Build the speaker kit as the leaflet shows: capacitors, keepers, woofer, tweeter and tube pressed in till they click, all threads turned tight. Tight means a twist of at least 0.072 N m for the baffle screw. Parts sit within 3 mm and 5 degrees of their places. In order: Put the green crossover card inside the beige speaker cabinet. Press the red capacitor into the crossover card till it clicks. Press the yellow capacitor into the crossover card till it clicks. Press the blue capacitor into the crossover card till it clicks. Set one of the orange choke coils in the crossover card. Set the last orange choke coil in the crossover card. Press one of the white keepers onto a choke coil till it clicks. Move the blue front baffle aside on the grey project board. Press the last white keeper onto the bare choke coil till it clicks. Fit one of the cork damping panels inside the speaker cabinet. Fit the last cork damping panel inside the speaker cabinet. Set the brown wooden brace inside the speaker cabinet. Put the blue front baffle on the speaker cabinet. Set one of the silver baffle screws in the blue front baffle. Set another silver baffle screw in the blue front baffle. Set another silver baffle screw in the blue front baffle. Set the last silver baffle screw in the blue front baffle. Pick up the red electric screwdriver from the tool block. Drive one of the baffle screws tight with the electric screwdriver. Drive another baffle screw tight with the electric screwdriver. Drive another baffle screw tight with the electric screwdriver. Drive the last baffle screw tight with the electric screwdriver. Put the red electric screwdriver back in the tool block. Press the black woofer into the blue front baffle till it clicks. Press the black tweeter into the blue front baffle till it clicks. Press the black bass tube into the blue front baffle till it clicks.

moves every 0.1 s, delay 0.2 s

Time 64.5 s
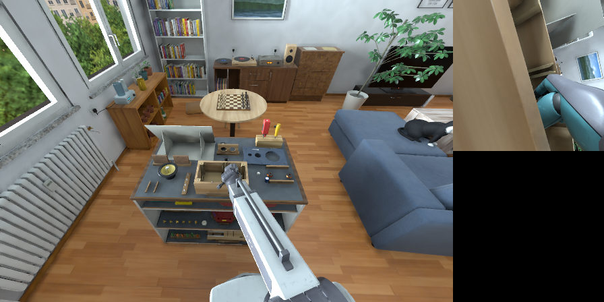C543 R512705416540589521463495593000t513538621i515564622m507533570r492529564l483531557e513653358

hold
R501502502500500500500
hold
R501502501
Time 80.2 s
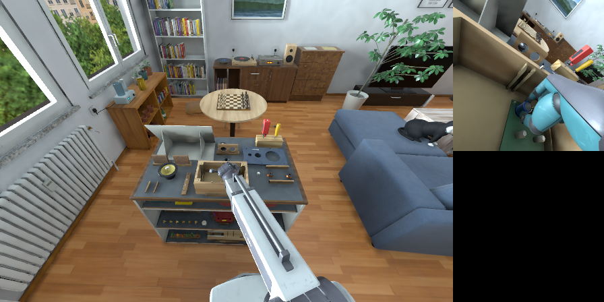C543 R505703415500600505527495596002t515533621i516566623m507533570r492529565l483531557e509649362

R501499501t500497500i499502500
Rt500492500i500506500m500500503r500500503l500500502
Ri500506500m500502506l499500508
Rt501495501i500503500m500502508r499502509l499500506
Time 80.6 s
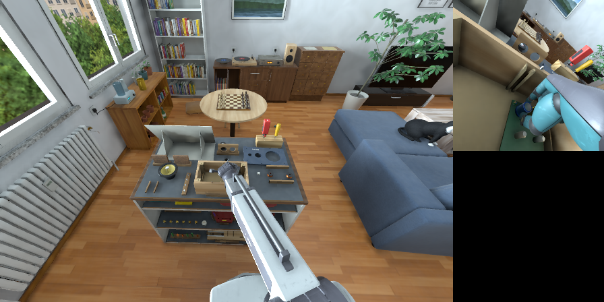C543 R505703415500600505527495596006t514530621i515568623m507533570r492529565l483531557e510648362

R501498500t501499501i500499500m500500509l500500506
R501488500t501497501i500502500m500500507r499502506l500501507
R501477501t500494500i499505500m499502507r500501504l500502507
R501465501t500491500i500509500
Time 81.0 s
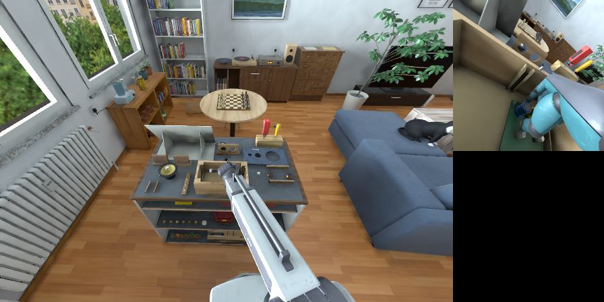C543 R505702415500600505527495596014t515524622i515572623m507534580r491530574l482531564e510648362

R503458501t500492500r500500501
R508455501499502500500i500505500m500501502
R515459503499504500500t500497500l500500501
R530473506499508500500
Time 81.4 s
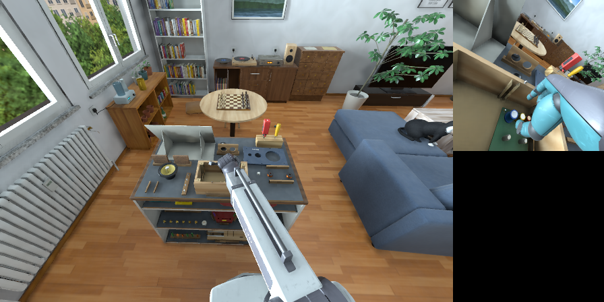C543 R506686415500600505528495596028t515515622i515581623m506536586r491531578l482532570e510636361

R544489508499513500500
R551499509499515500500
R552503509499515500500
R552508509499514500500
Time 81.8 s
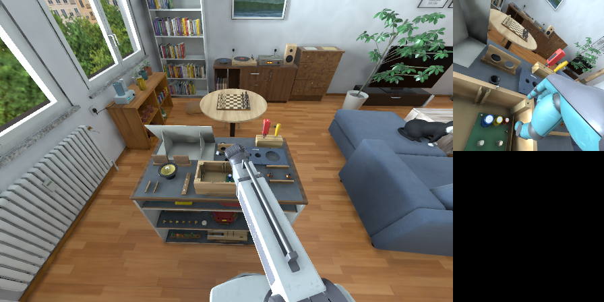C543 R517676417500600504538496592031t515513622i515582623m506536587r491531578l482532570e517626364

R551512509499514500500
R549517509499514500500
R547522508499514500500
R545525508500513500500
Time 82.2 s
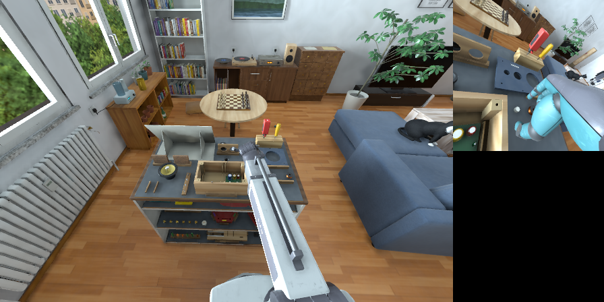C543 R541680421500600502559499581031t515513622i515582623m506536587r491531578l482532570e530628370

R543528508500512500500
R540530507499511500500
R535530506499510500500
R528525505500508499500
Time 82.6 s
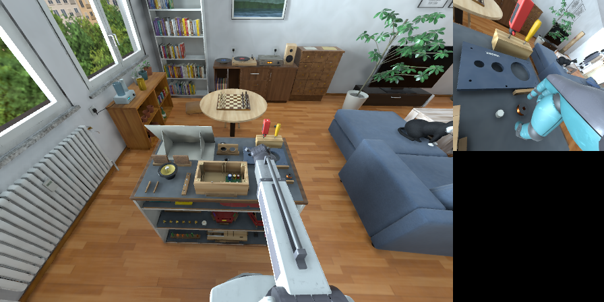C543 R560691425499600501573500568031t515513622i515582623m506536587r491531578l482532570e542636377

R520518504500506499500
R511509502
hold
R501500500
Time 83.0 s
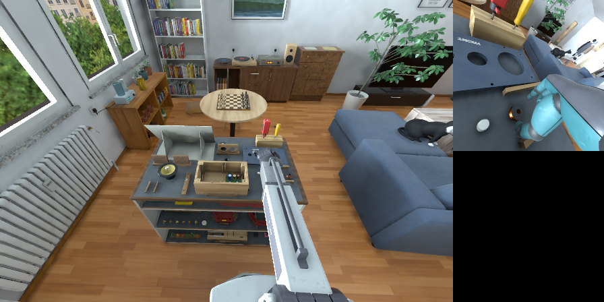C543 R570700427499600500580501560031t515513622i515582623m506536587r491531578l482532570e550645382

hold
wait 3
R499500501
hold
hold
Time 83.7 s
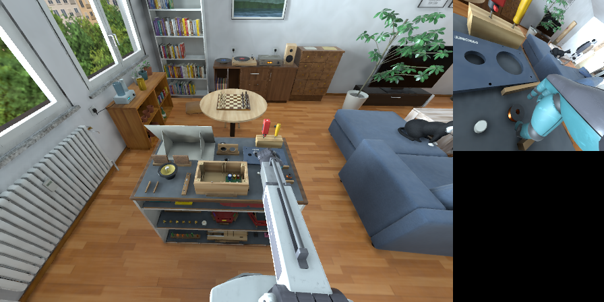C543 R571701427500600500580500560031t515513622i515582623m506536587r491531578l482532570e550646382

R501501500
hold
hold
hold
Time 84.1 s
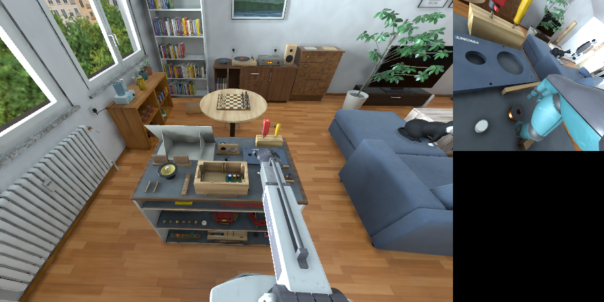C543 R570701427500600500580500560031t515513622i515582623m506536587r491531578l482532570e550646382

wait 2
R501510501
R501519501499501500500
R501521500
R500518500
R500510500
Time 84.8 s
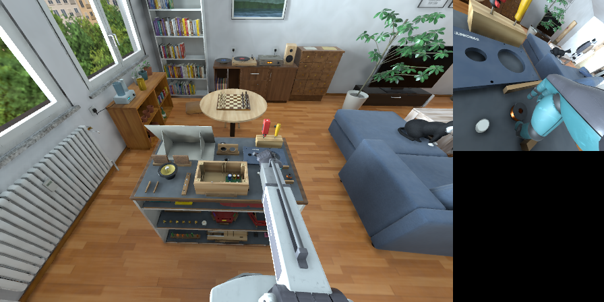C543 R571705427500600500580500560031t515513622i515582623m506536587r491531578l482532570e550649383

R500504500
hold
hold
Rt500502500i500501500
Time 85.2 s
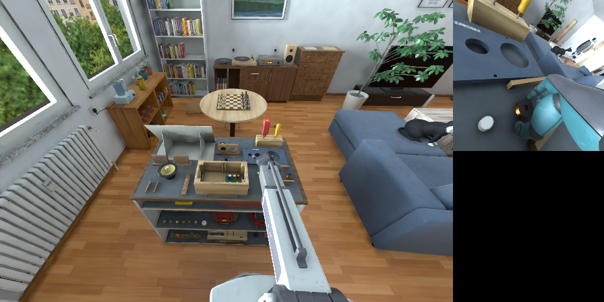C543 R571710427500600500581501559031t515513622i515582623m506536587r491531578l482532570e550653383

Rt500505500i500498500
hold
Ri500498500
Ri500497500
hold
Rt500501500i500497500
Rt500501500
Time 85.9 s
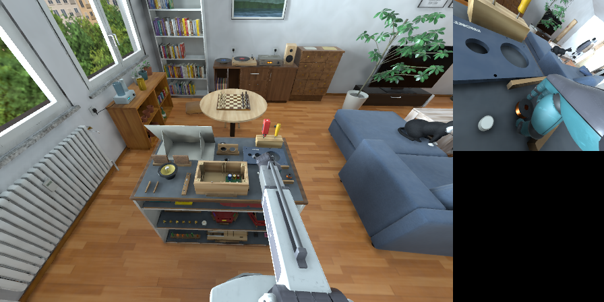C543 R571710427500600500581501559025t515518622i515579623m506536587r491531578l482532570e550653383

Rt500502500i499498500
Rt500502500i499496500
Rt500504500i500493500
Rt500504500i500490500
Rt500504500i500496500
Rt500502499i500494499
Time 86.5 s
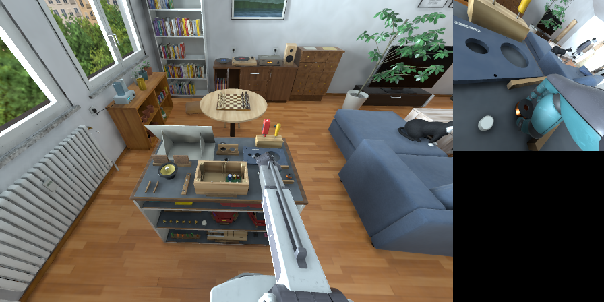C543 R571710427500600500581501559018t515521622i515572623m506536587r491531578l482532570e550653383

Rt501510497i502488498m500499497r500499498l501500499
Rt502517495i503481496m500498496r500499496l502499496
Rt502520495i503480496m500498496
Rm500498496r500499496l502499496
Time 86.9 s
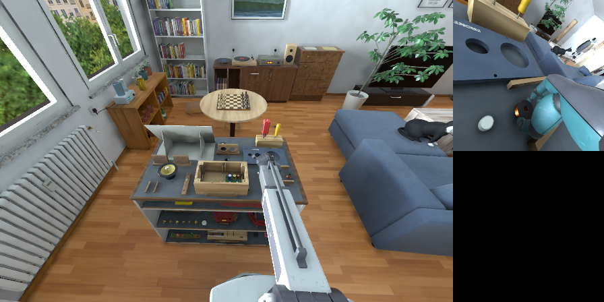C543 R570710427500600500581501559016t515521622i515569623m506536585r491531577l482532569e550653383

Rm500498496r500499496l501499496
Rm500499496r500499496l501499496
Rm500499496r500499496l501500496
R501498501m500499496r500499496l501500497
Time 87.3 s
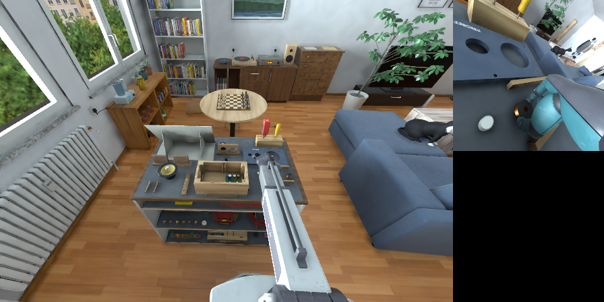C543 R570710427500600500581501559014t515522622i515568623m506533580r492530573l483530563e550654383

R500485500m500499496r500499496l501500497
R498471499m501499496r500499496l500500498
R490462496m501499496r500500496
R480459494
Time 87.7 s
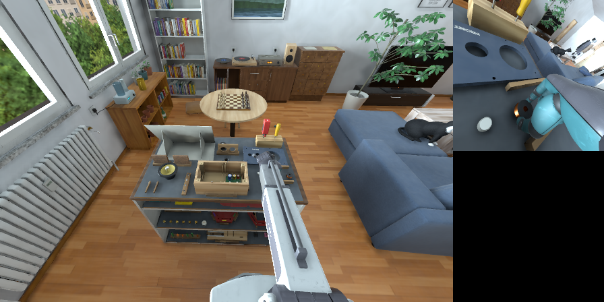C543 R570705426500600500581501559014t515522622i515568623m506532576r492528569l484530559e550651383

R470463491m500500497r500500497l500501499
R463470488
R459473486500500500500
R457476486m500501498r500501498
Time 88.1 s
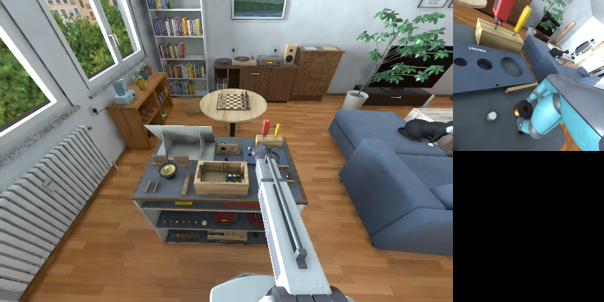C543 R560689423500600500581500559014t515522622i515568623m507532572r492528566l483531557e543638379

R456479486
R455481486
R453485486500499501500
R453491485
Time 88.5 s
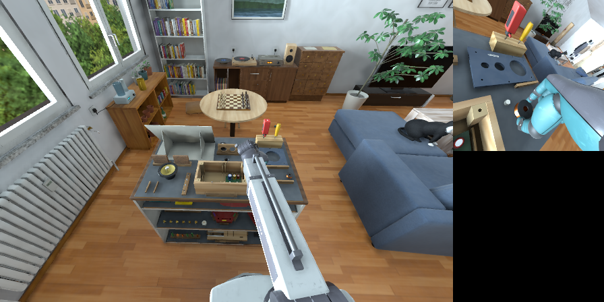C543 R542679416500600500581500559014t515522622i515568623m507533570r492529565l483531556e528629373

R452494485500500501500
R452498485
R454505485
R459512487
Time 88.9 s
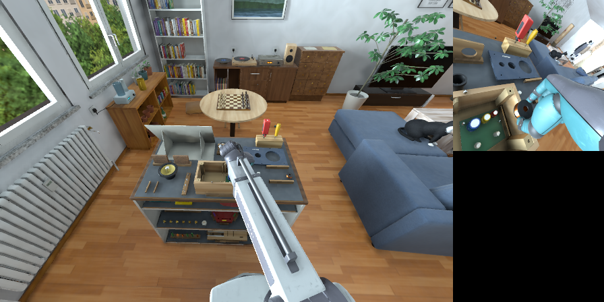C543 R521675409500600501580500560014t515522622i515568623m507533570r492529564l483531556e512625366

R472521492500499501500
R486529496
R496532499
R500531500
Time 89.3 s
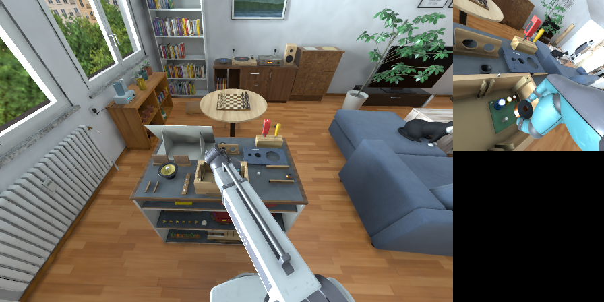C543 R506682404499600501580500560014t515522622i515568623m507533570r492529564l483531556e498629361

R501527501500500500500
R501522501
R501513501
hold
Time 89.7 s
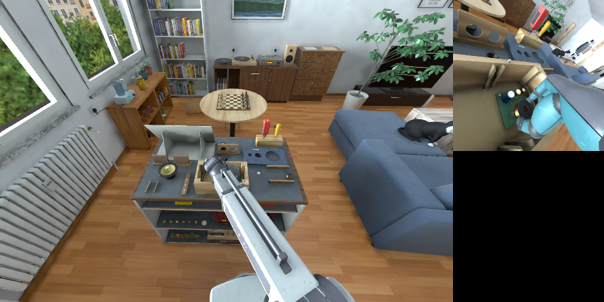C543 R505694404499600501580500560014t515522622i515568623m507533570r492529564l483531556e497639361

hold
R501499500
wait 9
R502501501
R502503502
R502505502
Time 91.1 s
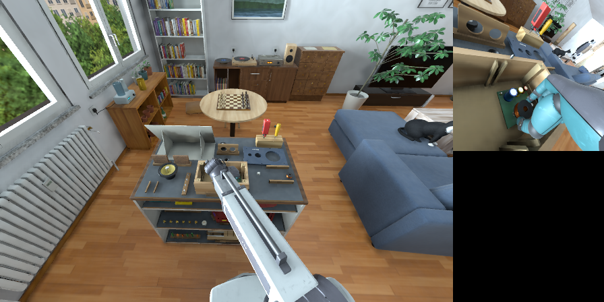C543 R505697404499600501580500560014t515522622i515568623m507533570r492529564l483531556e497642361

R502505501
R502505501
R501505501
R501505501
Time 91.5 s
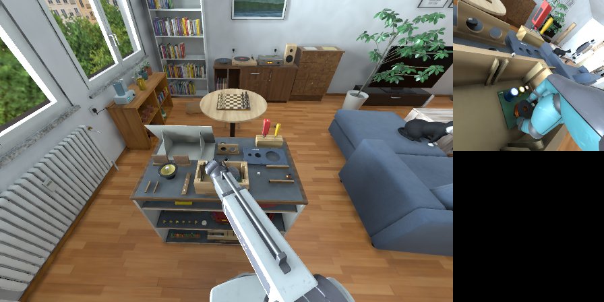C543 R506698404499600501580500560014t515522622i515568623m507533570r492529564l483531556e497644361

R501505501
R501505500
R501505500
R501505501
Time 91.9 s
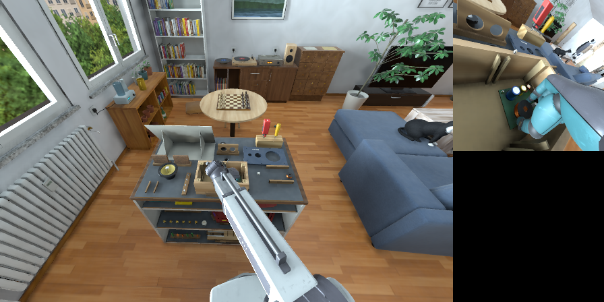C543 R506701404499600501580500560014t515522622i515568623m507533570r492529564l483531556e497646362

R501505501
R501504501
R501504501
R501505501
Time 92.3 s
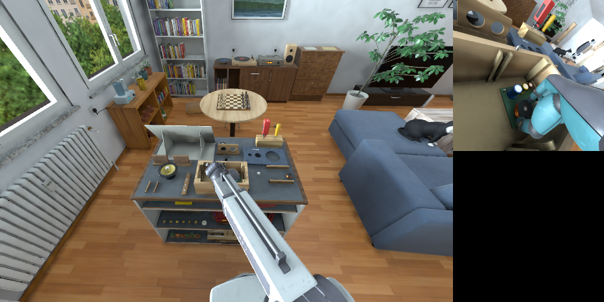C543 R506703404499600501580500560014t515522622i515568623m507533570r492529564l483531556e497648362

R501505500
R501505500
R501504500
hold
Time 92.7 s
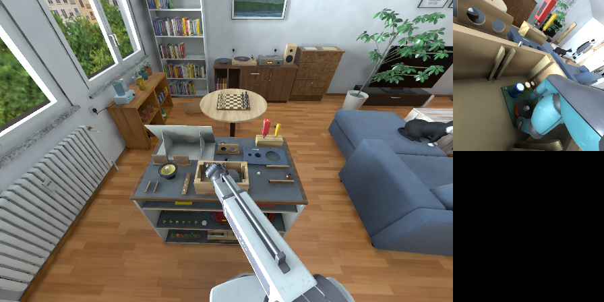C543 R506705404499600501580500560014t515522622i515568623m507533570r492529564l483531556e497650362

R501500501
hold
hold
hold
